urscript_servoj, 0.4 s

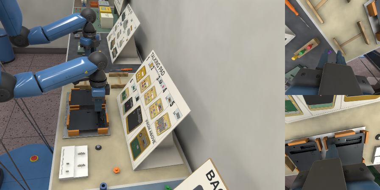R joints -18 8 95 0 -103 19, 463 -90 51, 0 0 -100, -1 -100 0, 0. L joints 8 3 110 0 -112 -53, 448 264 106, 3 1 -100, -72 -70 -3, 28. Torso joints 731. Base. Camera 420 -825 667, 24 77 -58, 97 -22 12
servoj([-0.3177, 0.1359, 1.6568, 0.0002, -1.7936, 0.3244]) # right
rq_move(255) # right
servoj([0.1313, 0.0589, 1.9244, -0.0010, -1.9499, -0.9312]) # left
rq_move(179) # left
set_torso([0.731])
set_base([0.000, 0.000, 0.0000])

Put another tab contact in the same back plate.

servoj([-0.3217, 0.1386, 1.6484, -0.0005, -1.7885, 0.3216]) # right
set_base([0.000, 0.000, -0.0002])
